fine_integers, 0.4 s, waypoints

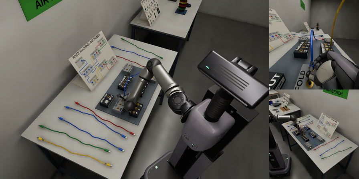R 140 -557 52, 15 -70 -70, -97 -24 2, 2, tips 19 28 90, 15 49 92, 5 38 53, -9 36 46. Base. Camera 606 153 1118, -40 -51 -76, -81 58 4
13953,-55668,5169,19857,-15468,8105,250,1867,2835,9030,1527,4910,9207,542,3780,5263,-899,3593,4637,0,0,0

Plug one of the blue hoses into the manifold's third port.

13723,-54872,5444,19862,-15477,8111,915,1873,2310,8988,1422,5358,9221,542,3782,5254,-902,3596,4629,-6,0,0
